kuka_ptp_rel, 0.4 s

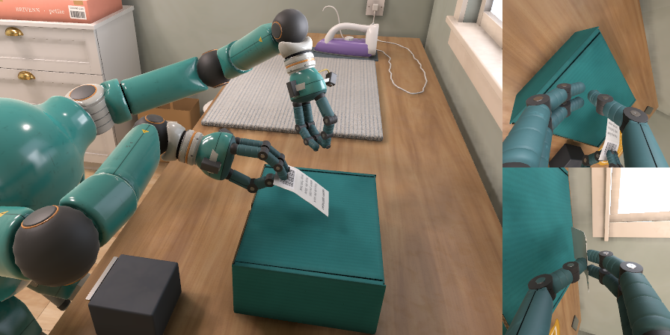R joints 138 49 -79 118 31 -94 94, 627 6 965, 97 7 -25, 25 2 97, 0, tips 0 -6 145, 12 7 146, -12 7 146. L joints 128 64 -52 74 -87 90 1, 686 163 956, 37 -34 -86, 65 -57 51, 3, tips 0 11 145, 12 -10 146, -12 -10 146. Torso joints 231. Base. Camera 734 -637 1382, -20 83 -53, 97 23 0

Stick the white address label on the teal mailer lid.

R: PTP_REL {A1 -0.69, A2 -1.64, A3 -0.51, A4 -2.97, A5 -1.20, A6 0.98, A7 -0.27}
L: PTP_REL {A1 1.04, A2 -2.42, A3 -0.65, A4 -2.71, A5 -0.63, A6 0.25, A7 -1.33}
L: GRIP(3.9)
SET_base({forward 0.3, left 0.0, turn_left 0.00})
